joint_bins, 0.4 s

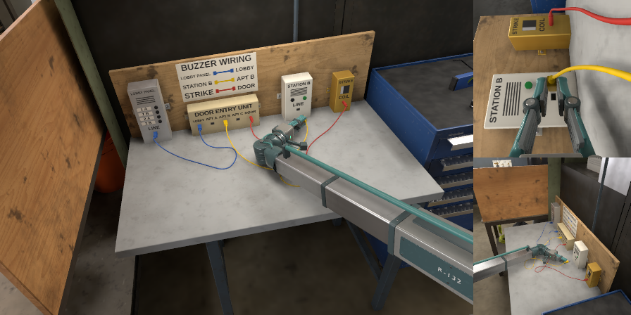R joints -25 79 196 196 -92 -78 11, 945 179 51, 62 -79 0, 0 0 -100, 12. Torso joints 574. Base. Camera -100 530 824, 76 -6 -65, -16 -98 -9

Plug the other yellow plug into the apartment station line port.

131 129 139 139 128 130 127 0 128 128 128 128
